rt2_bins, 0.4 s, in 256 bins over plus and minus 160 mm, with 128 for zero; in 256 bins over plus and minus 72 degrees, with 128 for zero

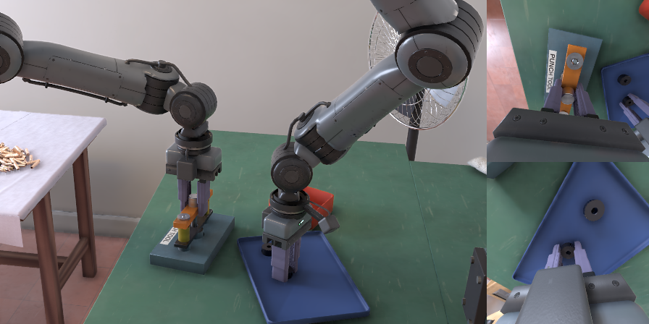R 236 -249 18, 0 0 -100, 96 -26 0, 27. L 287 -52 86, 0 0 -100, 0 -100 0, 25. Base. Camera -756 -457 702, 87 26 -42, 30 -95 3

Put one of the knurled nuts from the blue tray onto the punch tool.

0 128 128 128 128 128 128 210 128 128 123 128 128 128 140 128 128 128
